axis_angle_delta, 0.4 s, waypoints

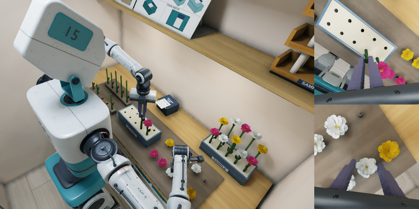R 322 -420 47, 11 -13 -99, -74 -68 1, 58. L 373 -56 198, 0 0 -100, 67 -74 0, 11. Base. Camera -105 -582 945, 55 49 -68, 72 -69 9

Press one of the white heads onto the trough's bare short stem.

right position: 0.0 0.0 -0.4; rotation: 0.15 -0.98 -0.15 0.2; gripper: 4.7
left position: -0.1 0.1 -2.9; gripper: 0.7
base: 0.0 0.0 0.0
